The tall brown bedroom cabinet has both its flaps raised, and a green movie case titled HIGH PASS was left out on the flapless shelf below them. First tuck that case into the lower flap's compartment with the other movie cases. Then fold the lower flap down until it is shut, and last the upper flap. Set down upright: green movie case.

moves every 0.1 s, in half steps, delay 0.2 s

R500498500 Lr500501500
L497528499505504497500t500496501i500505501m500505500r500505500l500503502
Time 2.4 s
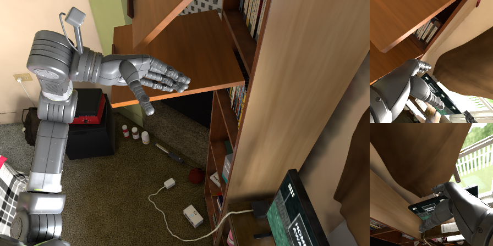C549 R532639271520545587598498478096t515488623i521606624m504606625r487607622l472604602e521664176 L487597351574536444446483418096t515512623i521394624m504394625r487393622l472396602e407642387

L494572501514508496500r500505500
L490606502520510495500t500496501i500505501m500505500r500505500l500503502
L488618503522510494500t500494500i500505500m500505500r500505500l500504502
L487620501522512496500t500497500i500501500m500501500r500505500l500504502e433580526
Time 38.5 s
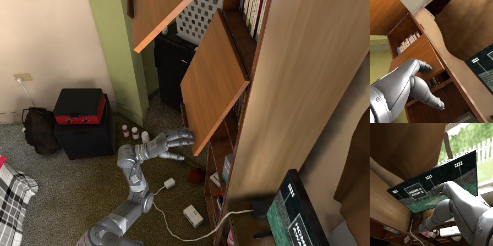C549 R532700271520545587598498478096t515488623i521606624m504606625r487607622l472604602e543728195 L497713398595529509471596497096t515512623i520403626m504393625r487393622l472396602e444797388

L594522514501500497500i501494499m500505502
L582514511501500497500i501491498m500506502
L565506508i501491498
L553504506500502500500m499507501
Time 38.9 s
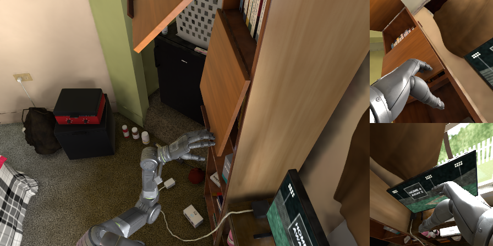C549 R532700271520545587598498478096t515488623i521606624m504606625r487607622l472604602e543728195 L516718400596525509475597498096t515512623i521401626m504392625r487393622l472396602e452803379

L542502505
L535502504
Lm500506502
Lm500505502
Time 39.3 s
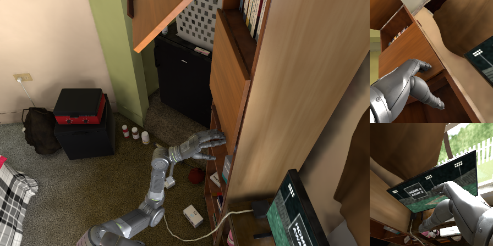C549 R532700271520545587598498478096t515488623i521606624m504606625r487607622l472604602e543728195 L525719401597523509477597499096t515512623i521395624m503394625r487393622l472396602e456803376

hold
Lm500503502
hold
Lm500502501
hold
Lm500501501
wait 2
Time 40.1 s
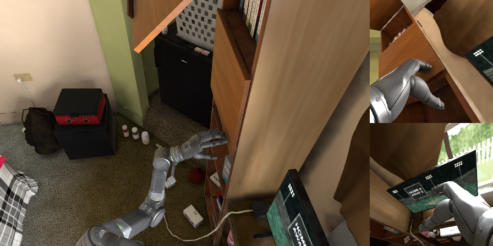C549 R532700271520545587598498478096t515488623i521606624m504606625r487607622l472604602e543728195 L525719402597522509478598499096t515512623i521395624m504395626r487393622l472396602e456803376

Lm500500501
hold
hold
Lm500499501
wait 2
Lm500499500
L509500500m500498500
L481480498
L448456493500502504500e497470532
L425422490500502500500
L424408489501500497500
L429398489503500497500
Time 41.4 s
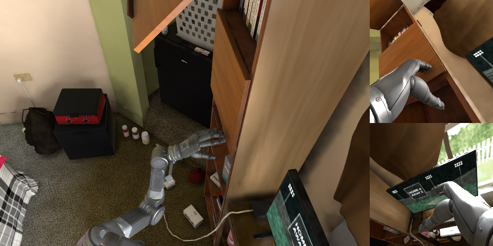C549 R533701271520545587598498478096t515488623i521606624m504606625r487607622l472604602e543728195 L522716401597523509477597498096t515512623i521395624m504393626r487393622l472396602e456801378

L434396491501500497500
L437394492500500496500e503408549
L437394492500500496500e502406543
L433396489502500495500e498404538
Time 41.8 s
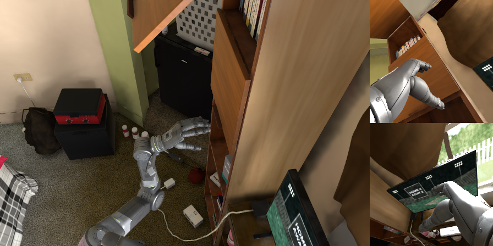C549 R532700271520545587598498478096t515488623i521606624m504606625r487607622l472604602e543728195 L508697399597521509479598499096t515512623i521395624m504393626r487393622l472396602e456787389

L431400488e488402536
L429402489500498496500e483402530
L427402490500498496500e479402525
L424402489502500495500
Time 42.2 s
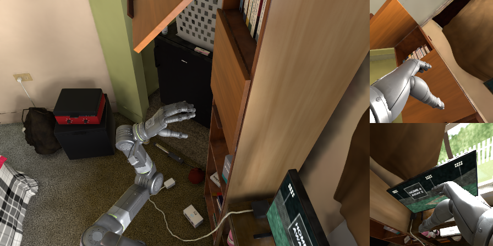C549 R532700271520545587598498478096t515488623i521606624m504606625r487607622l472604602e543728195 L495677398598519509481598500096t515512623i521395624m504393626r487393622l472396602e455767397

L424404489502500495500
L422406489501498493500
L420406488
L419406487499500494500
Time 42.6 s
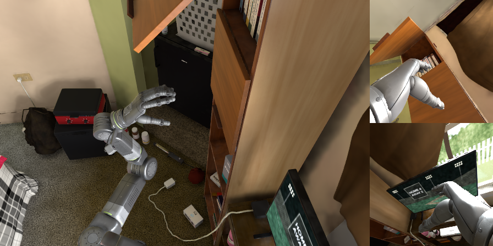C549 R532700271520545587598498478096t515488623i521606624m504606625r487607622l472604602e543728195 L480657396598516510484599500096t515512623i521395624m504393626r487393622l472396602e449747402

L419406487501500493500
L425408486501498493500e465406481
L428402487e465402472
L438396485500496496500e465400463
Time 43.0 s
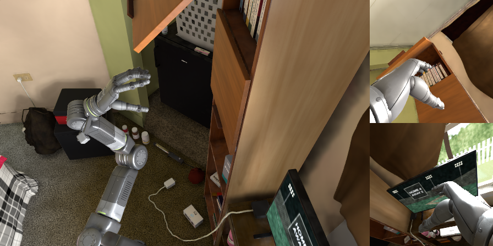C549 R532700271520545587598498478096t515488623i521606624m504606625r487607622l472604602e543728195 L465639394599512510487599500096t515512623i521395624m504393626r487393622l472396602e442728402

L451394485500496496500
L479394488500496496500
L507398492498496496500
L541406499
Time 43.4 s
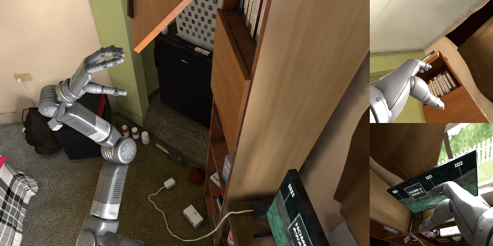C549 R532700271520545587598498478096t515488623i521606624m504606625r487607622l472604602e543728195 L452619392599510512490599500096t515512623i521395624m504393626r487393622l472396602e434708395

L563420502
L554450502
L525478502
hold
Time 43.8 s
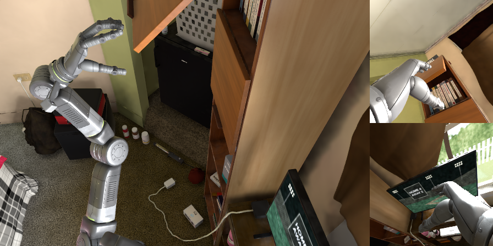C549 R532700271520545587598498478096t515488623i521606624m504606625r487607622l472604602e543728195 L458601392599510513490600499096t515512623i521395624m504393626r487393622l472396602e432693384

hold
hold
hold
L520514500
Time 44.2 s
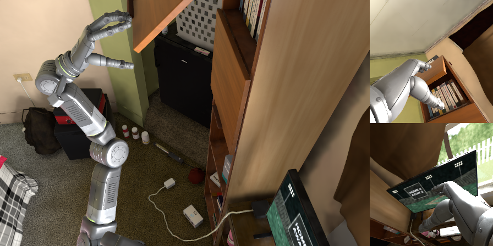C549 R532700271520545587598498478096t515488623i521606624m504606625r487607622l472604602e543728195 L461598392599509514491600499096t515512623i521395624m504393626r487393622l472396602e433691382

L539530504
L558546511499502503500
L562554511498502505500
L573562510499502507500m500502500
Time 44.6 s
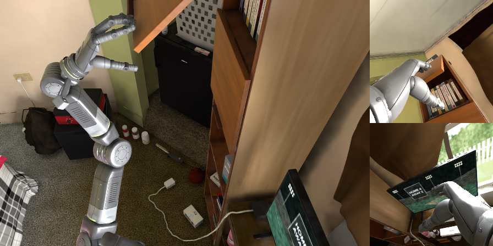C549 R532700271520545587598498478096t515488623i521606624m504606625r487607622l472604602e543728195 L465601392599509514491600499096t515512623i521395624m504393626r487393622l472396602e436695384

L585568512500502509500i499501500
L594564514500504509500
L599558514498504510500m500503500
L602552515498504510500
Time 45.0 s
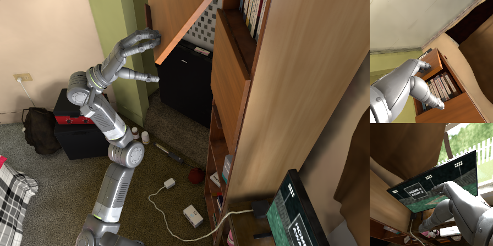C549 R532700271520545587598498478096t515488623i521606624m504606625r487607622l472604602e543728195 L479613395599511513489599499096t515512623i521393624m504392625r487393622l472396602e445706390

L603544514499502512500m500504500
L610538515499502512500m499505501
L610530515498502510500
L603524514498502510500m499506502
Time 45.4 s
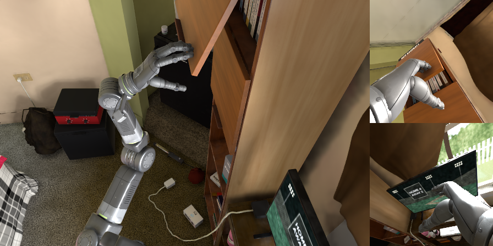C549 R532700271520545587598498478096t515488623i521606624m504606625r487607622l472604602e543728195 L498623398598516510484599499096t515512623i521394624m504391624r487393622l472396602e453716392

L591516511500502509500m500507502
L572510509500502509500
L559508508m500508502
L546504505498502505500m500508502
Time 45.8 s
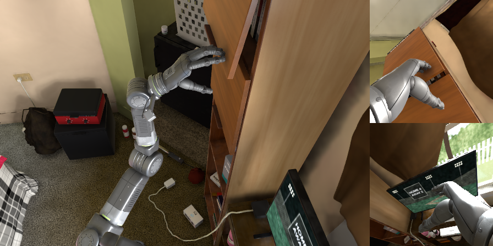C549 R532700271520545587598498478096t515488623i521606624m504606625r487607622l472604602e543728195 L517628400597521509479598498096t515512623i521395624m504391624r487393622l472396602e459718389

L539504504
L527504501m500507502
hold
hold
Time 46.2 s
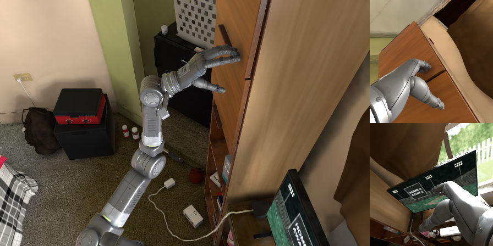C549 R532700271520545587598498478096t515488623i521606624m504606625r487607622l472604602e543728195 L525628401597522508478598498096t515512623i521395624m504394625r487393622l472396602e462717387

Lm500505502
hold
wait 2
L478512495m500504501
L443520491
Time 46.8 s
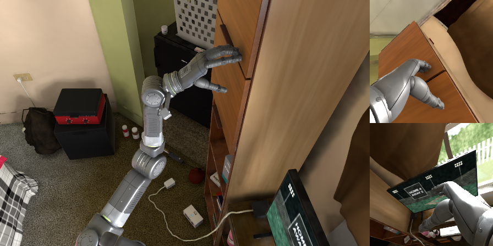C549 R532700271520545587598498478096t515488623i521606624m504606625r487607622l472604602e543728195 L525628401597521508479598498096t515512623i521395624m504395626r487393622l472396602e462717387

L411520488m501500500
L396514484m500496499
L398516483
L410516486m500497499
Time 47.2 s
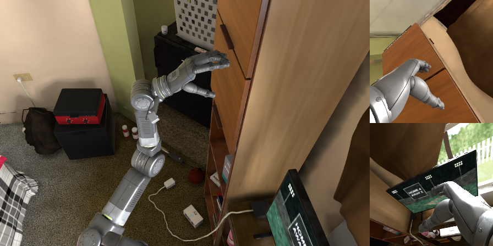C549 R533701271520545587598498478096t515488623i521606624m504606625r487607622l472604602e543728195 L515632400597523508477597498096t515512623i521395624m504398627r487393622l472396602e460721390

L446512492
L479504497
hold
hold
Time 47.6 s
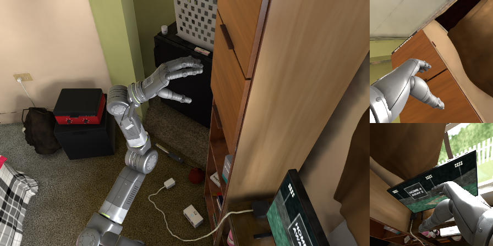C549 R532700271520545587598498478096t515488623i521606624m504606625r487607622l472604602e543728195 L500635398597524508476597498096t515512623i521395624m504394626r487393622l472396602e454724395

hold
hold
hold
L497498499
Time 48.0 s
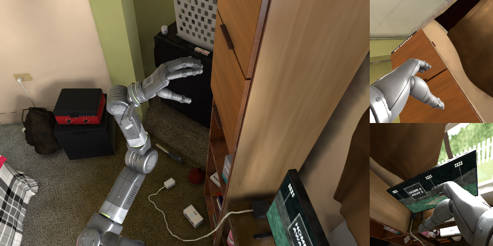C549 R532700271520545587598498478096t515488623i521606624m504606625r487607622l472604602e543728195 L500635398597524508476597498096t515512623i521395624m504394626r487393622l472396602e453724395

hold
hold
hold
hold
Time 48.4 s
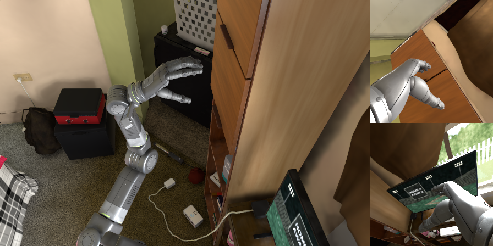C549 R532700271520545587598498478096t515488623i521606624m504606625r487607622l472604602e543728195 L500635398597524508476597498096t515512623i521395624m504394626r487393622l472396602e453724396

hold
hold
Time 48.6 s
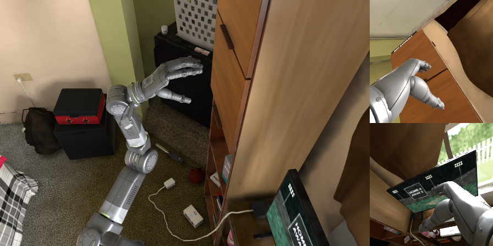C549 R532700271520545587598498478096t515488623i521606624m504606625r487607622l472604602e543728195 L500635398597524508476597498096t515512623i521395624m504394626r487393622l472396602e453724396

hold
hold
hold
hold
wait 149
done
